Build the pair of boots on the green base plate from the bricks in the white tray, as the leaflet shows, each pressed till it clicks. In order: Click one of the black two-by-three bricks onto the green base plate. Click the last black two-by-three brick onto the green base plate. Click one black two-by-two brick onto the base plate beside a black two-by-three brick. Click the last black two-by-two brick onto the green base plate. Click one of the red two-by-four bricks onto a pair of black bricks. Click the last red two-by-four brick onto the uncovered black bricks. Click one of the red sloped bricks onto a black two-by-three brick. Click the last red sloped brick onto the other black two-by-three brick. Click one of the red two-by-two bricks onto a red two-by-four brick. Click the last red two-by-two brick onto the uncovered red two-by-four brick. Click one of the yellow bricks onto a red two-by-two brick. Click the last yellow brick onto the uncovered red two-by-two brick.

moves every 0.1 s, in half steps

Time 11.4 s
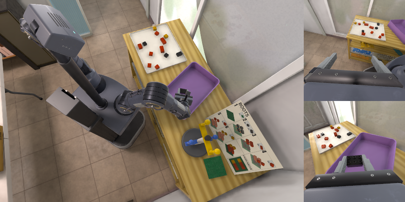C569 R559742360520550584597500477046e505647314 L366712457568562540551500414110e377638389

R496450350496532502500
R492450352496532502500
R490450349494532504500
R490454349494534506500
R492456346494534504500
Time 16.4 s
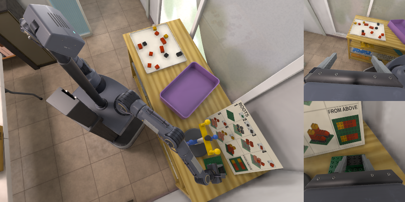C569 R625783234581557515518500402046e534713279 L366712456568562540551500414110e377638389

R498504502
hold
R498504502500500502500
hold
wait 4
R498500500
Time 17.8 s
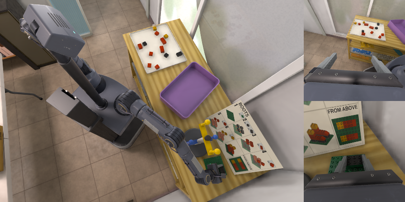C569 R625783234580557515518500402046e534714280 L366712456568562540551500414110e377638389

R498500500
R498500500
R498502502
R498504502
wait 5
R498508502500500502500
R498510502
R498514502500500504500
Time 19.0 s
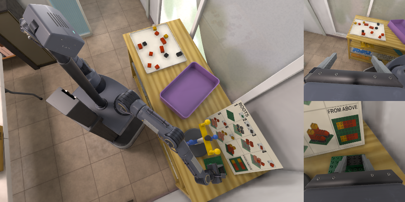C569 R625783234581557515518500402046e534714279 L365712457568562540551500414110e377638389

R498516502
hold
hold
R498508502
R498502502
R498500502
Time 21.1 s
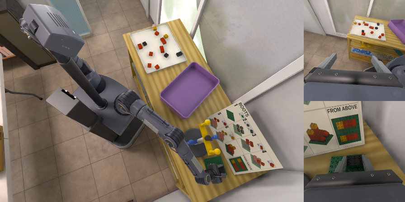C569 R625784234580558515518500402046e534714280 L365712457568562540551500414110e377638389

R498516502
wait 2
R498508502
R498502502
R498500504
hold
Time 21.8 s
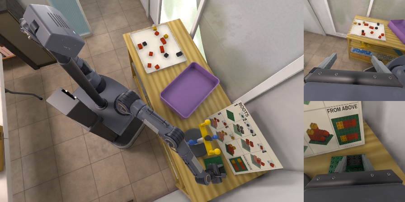C569 R625784234580558515518500402046e534714280 L366712456568562540551500414110e377638389

R500502504
hold
R498504502
R498506502
hold
R498508502
R498510502
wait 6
R498512502
R498514502498500504500
R498516502
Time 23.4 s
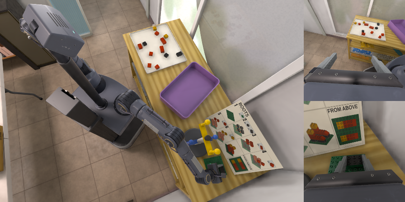C569 R625784235580558514518500402046e534714280 L365712457568562540551500414110e377638389

hold
hold
R498508502
R498500502
hold
R500498502
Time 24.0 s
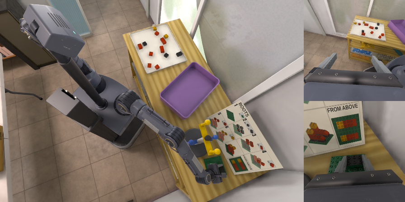C569 R625784235580559514518500402046e534713280 L366712456568562540551500414110e377638389

R500500502
hold
R498502502
R498504502
R498506502
hold
R498508502
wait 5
R498510502502500500500
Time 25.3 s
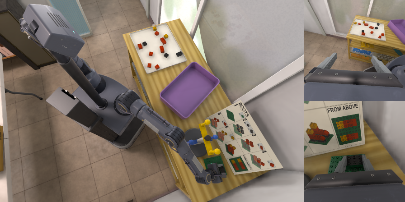C569 R625784235580559514518499402046e534714280 L366712457568562540551500414110e377638389

hold
R498512502
R498514502
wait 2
R498508502
R498502502
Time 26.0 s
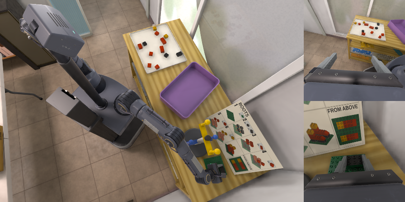C569 R625784235580558515518500402046e534714280 L365712457568562540551500414110e377638389

R498500504
R500500504
hold
R498502502
R498502502
R498504502
R498506502
R498508502
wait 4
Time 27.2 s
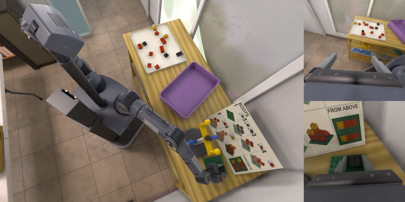C569 R625784235580558515518500402046e534714280 L365712457568562540551500414110e377638389

hold
R498510502
R498512502
R498514502
R498516502
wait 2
R498508502
R498500502
R498498502
hold
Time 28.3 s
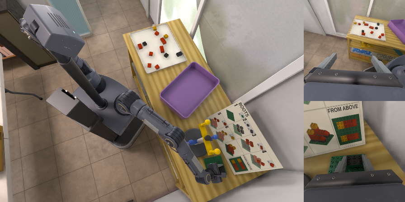C569 R625784235580558515518500402046e534713280 L366712456568562540551500414110e377638389

R500500502
hold
R500502502
R498504502
hold
R498506502
R498508502
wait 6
R498510502
R498512502
R498514502
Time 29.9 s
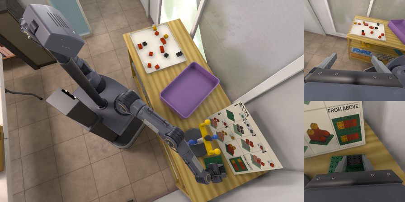C569 R625784235580558515518500402046e534714280 L365712457568562540551500414110e377638389

hold
hold
R498508502
R498500502
hold
R500498502
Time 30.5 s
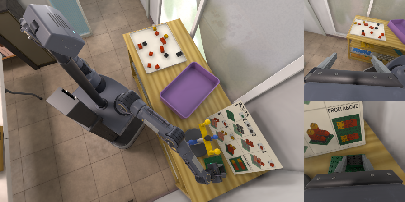C569 R625784235580558515518500402046e534713280 L366712456568562540551500414110e377638389

R500500502500500502500
hold
R500502502
R498504502
R498506502
R498508502
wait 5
R498510502
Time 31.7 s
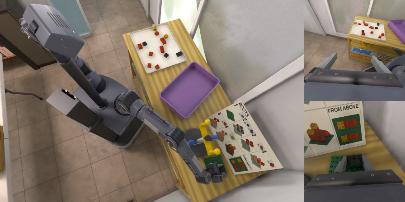C569 R626784235580559515518500402046e534714280 L365712457568562540551500414110e377638389

R498512502500500500500
hold
R498514502
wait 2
R498506502
R498500502
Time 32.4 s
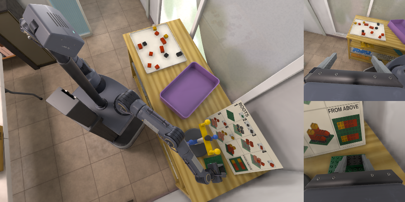C569 R626784235580558515518500402046e534714280 L365712457568562540551500414110e377638389

R500498502
hold
hold
R500500502
R500502502
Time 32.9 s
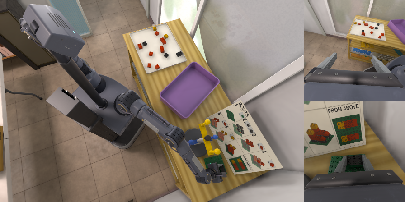C569 R626784235580558515518500402046e534713280 L366712456568562540551500414110e377638389

hold
R498504502
R498506502
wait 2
R498512502
R498516502
R496522500
R496528500500500504500
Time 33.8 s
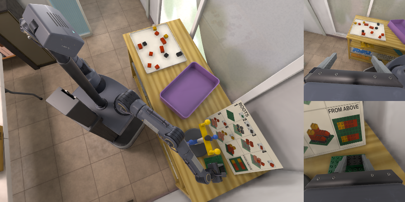C569 R626784235581557515518500402046e534714280 L365713457568562540551500414110e377638389

R496534502
R496534502500500506500
R496534502
hold
hold
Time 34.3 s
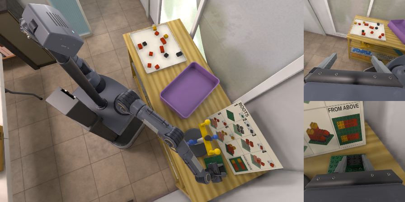C569 R626784235581557515518500402046e534715280 L365713457568562540551500414110e377638389

R496518502500500504500
R498504502500500500514
R498500502
hold
hold
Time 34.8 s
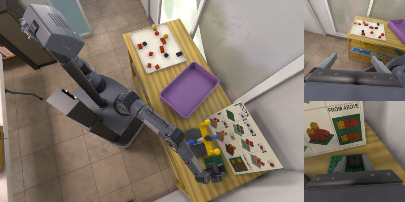C569 R626785235581557515518500402056e534714280 L366712456568562540551500414110e377638389

hold
hold
hold
hold
R484482497
R468466495
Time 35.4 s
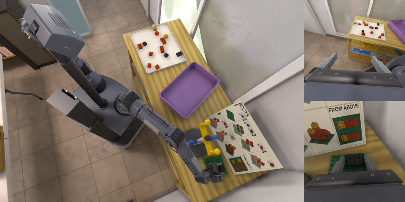C569 R624783235580557515518500402060e534713280 L366712456568562540551500414110e377638389

R454452494
R450454498500498500500e490440504
R436456503500490502500
R419458513500484506497
R393454524500476506500
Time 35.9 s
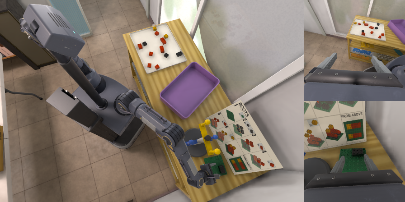C569 R608772236578559520525500403060e529695280 L366712456568562540551500414110e377638389

R374454535498470508500
R362458542498468508500
R362462546498468508500
R366466553498468508500
R370468559498466508500
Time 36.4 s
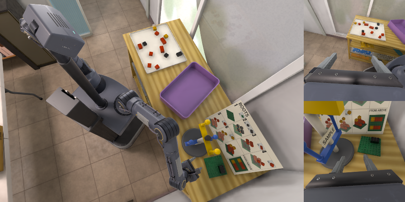C569 R574762247566564538550499413057e519676283 L366712456568562540551500414110e377638389

R373472571498466506500
R375474581498464506500
R388476600498462504500
R405480612498460504500
R427484627500458502500
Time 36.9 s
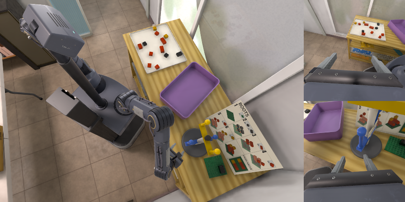C569 R546756272549568555575499433057e512662293 L366712456568562540551500414110e377638389

R446486638500456502500
R468488643500458502500
R488490646502460500500
R502494644502462500500
R512494647502462500500
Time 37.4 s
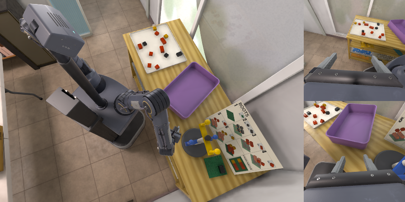C569 R541753308528567569593500463057e507651307 L366712457568562540551500414110e377638389

R520494643502464500500
R524496641504466500500
R526496639504468500500
R528494639504468500500
R532494639502468498500
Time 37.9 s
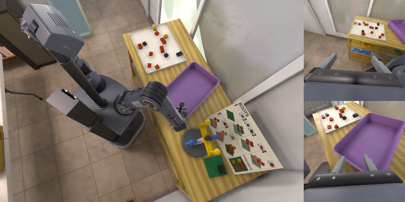C569 R548752344506565576600500492057e505647314 L366712457568562540551500414110e377638389

R533496633502470498500
R532494637502472500500
R530496639502472500500e548526506
R531496635502474500500
R531498633502476500500
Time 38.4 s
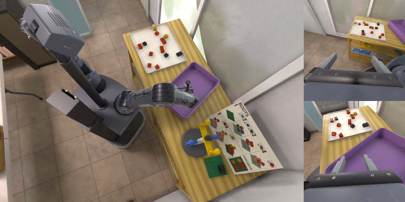C569 R556751380486564575598500518057e516653317 L366712457568562540551500414110e377638389

R529500635500478500500
R527504635500480498500
R527506635500482498500
R527508635500484498500
R526512637498486498500
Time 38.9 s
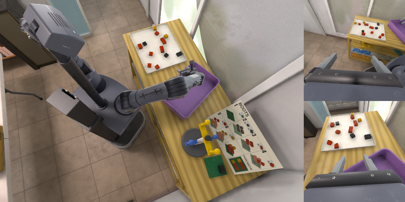C569 R563753415474565571594500535057e532664330 L366712457568562540551500414110e377638389

R524518637496488498500
R521524633496490498500
R519534633496492498500
R519544629496494498500
R517556625496496498500
